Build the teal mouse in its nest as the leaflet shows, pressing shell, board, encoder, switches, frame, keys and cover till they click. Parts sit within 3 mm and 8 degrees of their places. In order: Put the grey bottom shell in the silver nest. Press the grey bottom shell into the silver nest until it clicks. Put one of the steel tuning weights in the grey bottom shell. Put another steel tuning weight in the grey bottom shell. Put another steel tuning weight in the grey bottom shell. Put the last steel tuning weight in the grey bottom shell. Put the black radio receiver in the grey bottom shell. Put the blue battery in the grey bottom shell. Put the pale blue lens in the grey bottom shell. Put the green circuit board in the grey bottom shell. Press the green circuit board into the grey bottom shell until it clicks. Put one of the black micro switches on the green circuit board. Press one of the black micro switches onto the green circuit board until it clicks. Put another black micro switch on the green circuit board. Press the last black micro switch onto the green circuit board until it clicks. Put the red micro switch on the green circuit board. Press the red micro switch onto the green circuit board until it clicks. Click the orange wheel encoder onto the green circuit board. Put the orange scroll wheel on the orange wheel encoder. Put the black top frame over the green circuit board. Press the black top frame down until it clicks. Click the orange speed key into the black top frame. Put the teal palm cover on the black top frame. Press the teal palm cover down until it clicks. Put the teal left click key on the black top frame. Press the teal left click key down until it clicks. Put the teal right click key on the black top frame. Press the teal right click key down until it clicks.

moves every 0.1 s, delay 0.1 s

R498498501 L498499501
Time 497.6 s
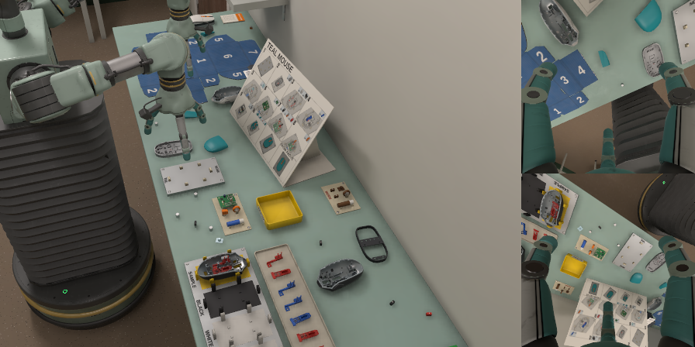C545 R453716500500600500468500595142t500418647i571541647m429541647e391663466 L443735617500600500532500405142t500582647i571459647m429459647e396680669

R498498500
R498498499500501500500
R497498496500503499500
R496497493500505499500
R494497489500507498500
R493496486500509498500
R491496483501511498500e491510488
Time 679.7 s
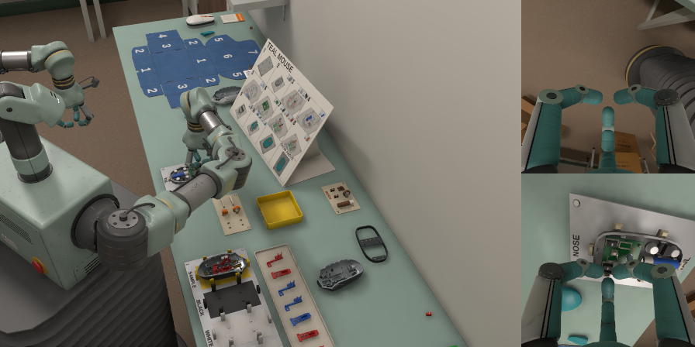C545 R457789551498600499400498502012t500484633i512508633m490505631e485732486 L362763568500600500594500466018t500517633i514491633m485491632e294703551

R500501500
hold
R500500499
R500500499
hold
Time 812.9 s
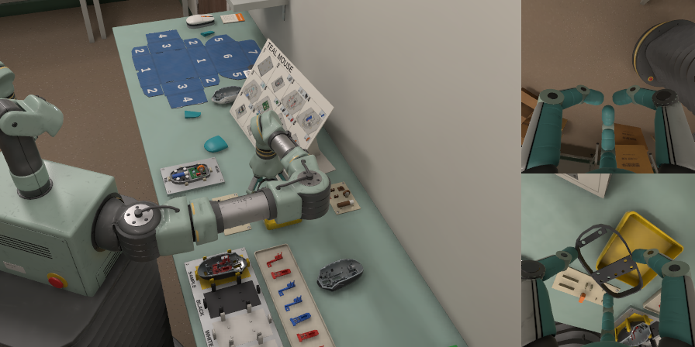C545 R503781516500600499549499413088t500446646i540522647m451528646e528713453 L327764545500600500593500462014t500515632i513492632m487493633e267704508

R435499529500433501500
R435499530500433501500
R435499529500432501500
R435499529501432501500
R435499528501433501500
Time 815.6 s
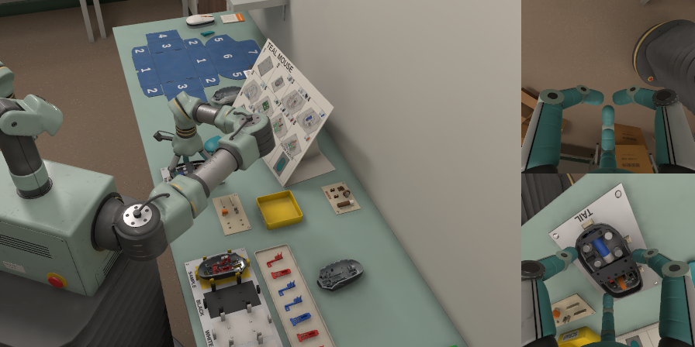C545 R450786541498600500566501575088t500446646i540522647m451528646e500710492 L327764545500600500593499462014t500515632i513492632m487493633e267704508

R500502498
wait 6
R501500498
hold
hold
Rt500487500i510506500m488507500
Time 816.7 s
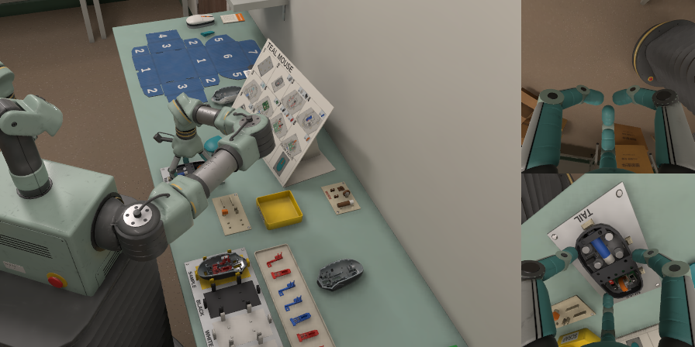C545 R450787541498600501566501575088t500446646i540522647m451528646e500711492 L327764545500600500593499462014t500515632i513492632m487493633e267704508

Rt500479498i515509499m484508499
Rt500475496i520512498m482510497
Rt500493499i507504499m494503499
Rt500507502i496498500m503499501
Rt500512503i492496501m506497502
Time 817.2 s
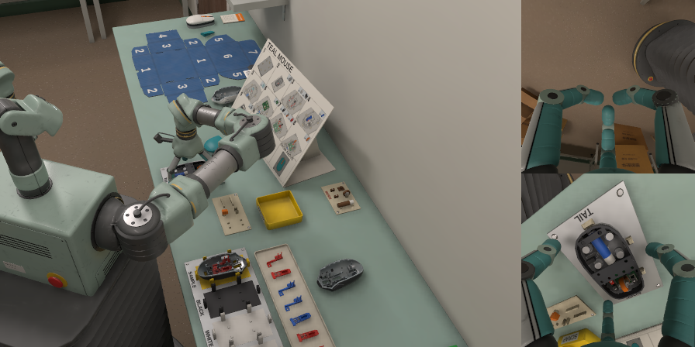C545 R450787541498600500566501575122t500428645i554530646m437536645e500711492 L327764545500600500593499462014t500515632i513492632m487493633e267704508

Ri493497500m505497501
hold
Ri498499500
Rt500501500
hold
hold
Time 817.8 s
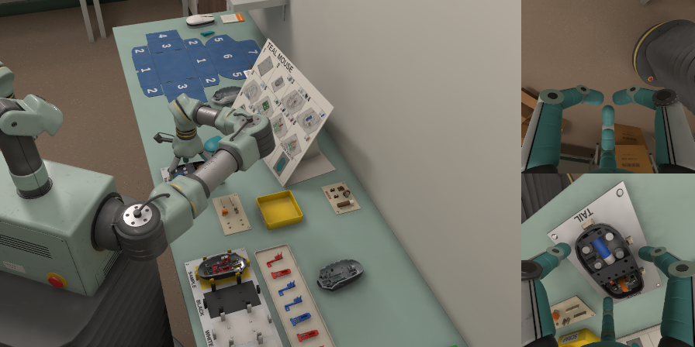C545 R450787541498600500566501575108t500437647i547527647m442534646e500711492 L327764545500600500593499462014t500515632i513492632m487493633e267704508

hold
R501493502500500499500 Le501496502
R501488505
R501484505
R501485502
R501488500
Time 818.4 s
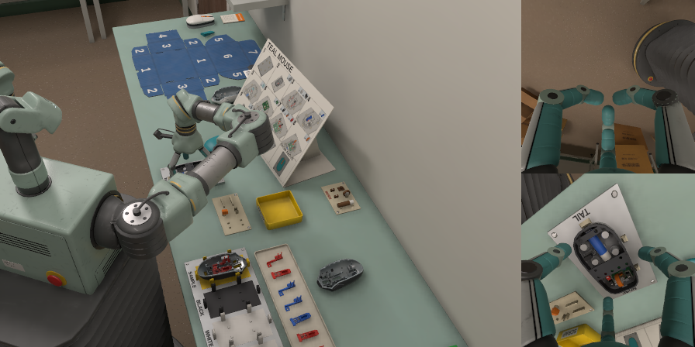C545 R450784542499600500566500575108t500437647i547527647m442534646e499708492 L327764545500600500593499462014t500515632i513492632m487493633e267703508

R501492500500500500500
hold
R500498499
hold
hold
Rt500522500i482490500m518490500
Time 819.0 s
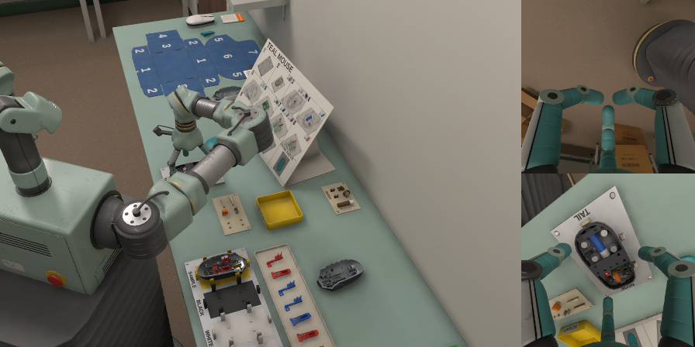C545 R450782542499600500566500575108t500437647i547527647m442534646e498707492 L327764545500600500593499462014t500515632i513492632m487493633e267703508

Rt500532501i486492503m525486501
Rt500525504i488493504m517490504
Rt500521502i487492502m513492503
Rt500523499i484491500m514492502
Rt500522497i482490498m517490500
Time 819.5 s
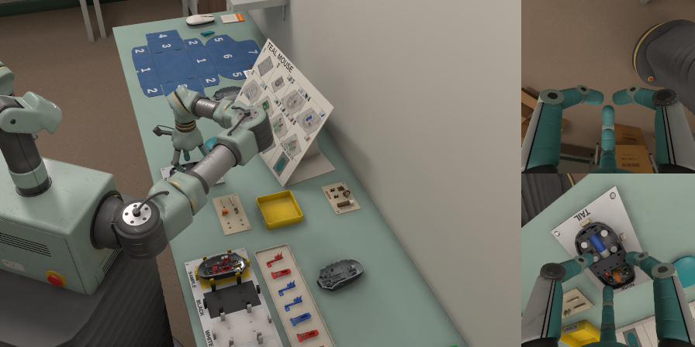C545 R450782542499600500566500575052t500471650i529517650m465520650e498707492 L327764545500600500593499462014t500515632i513492632m487493633e267703508

Rt500514497i483490497m517490499
Ri488493497m518490497
Rm514492497
hold
hold
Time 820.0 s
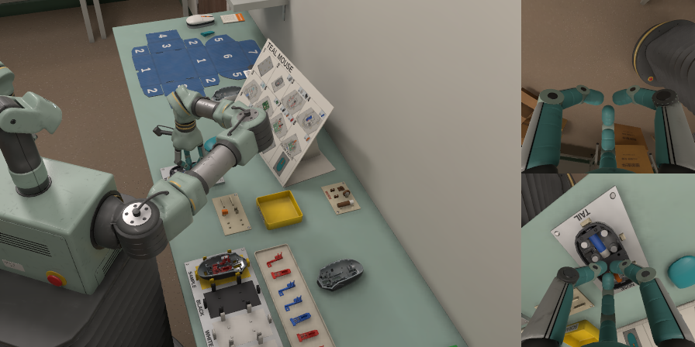C545 R450782542499600500566500575006t500490647i509505647m490506647e498707492 L327764545500600500593499462014t500515632i513492632m487493633e267703508

R501501499500500499500
R500503499
R500505499
R500506499
R501505499
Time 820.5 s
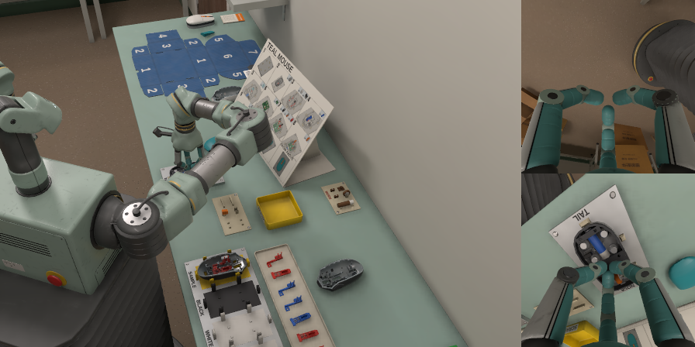C545 R450783543500600500566500575004t500490647i509505647m491505647e498707493 L327764545500600500593499462014t500515632i513492632m487493633e266703508

R501504499
R500504499
R500504498
R500506498t500501500
R500507498m500501500
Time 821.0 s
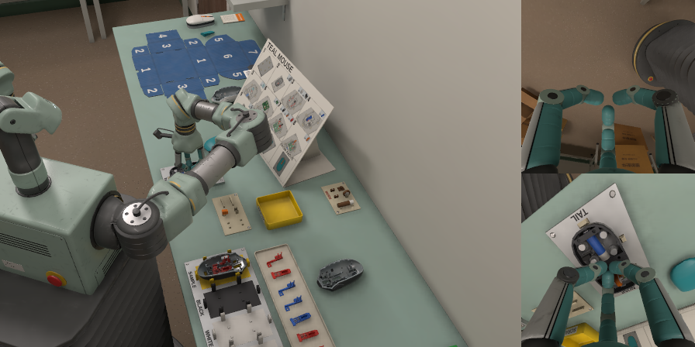C545 R450784543500600500566500575004t500490647i509505647m491505647e498708493 L327763544500600500593499462014t500515632i513492632m487493633e267703508

R500509499i500499500
R501511499
R501513499
R501514498t500500501i500497501m501500500
hold
